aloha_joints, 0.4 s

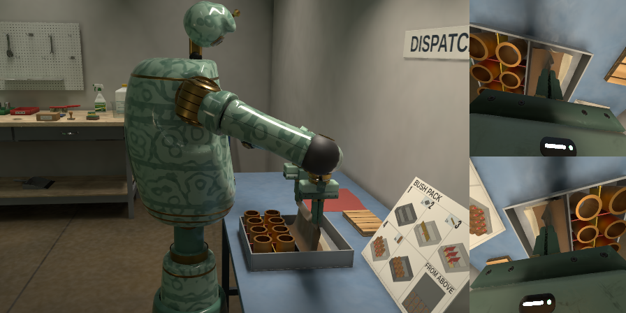R joints 72 30 -95 104 98 -96 15, 390 -106 140, 0 0 -100, -100 -1 0, 2. L joints 46 24 -63 104 96 -128 21, 385 93 139, -1 0 -100, 100 0 -1, 3. Torso joints 480. Base. Camera 16 -1267 634, 10 96 -24, 100 -10 1
[0.802, 0.415, -1.105, 1.808, 1.683, -2.233, 0.369, 0.02, 1.253, 0.526, -1.661, 1.818, 1.710, -1.669, 0.265, 0.02, 0.480, 0.000, 0.000, 0.000]

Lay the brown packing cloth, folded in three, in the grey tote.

[0.790, 0.376, -1.076, 1.696, 1.606, -2.178, 0.252, 0.04, 1.225, 0.494, -1.645, 1.704, 1.688, -1.637, 0.176, 0.00, 0.480, 0.000, 0.000, 0.000]
